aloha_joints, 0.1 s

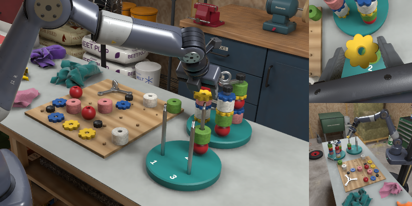R joints 17 39 64 34 57 -65, 676 -75 235, 50 34 -80, 56 -83 0, 57. Torso joints 521. Base. Camera 49 -909 719, 43 78 -45, 88 -47 4
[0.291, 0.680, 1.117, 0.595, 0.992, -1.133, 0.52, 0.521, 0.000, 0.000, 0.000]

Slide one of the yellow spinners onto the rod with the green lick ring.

[0.304, 0.689, 1.105, 0.592, 0.993, -1.129, 0.43, 0.521, 0.000, 0.000, 0.000]
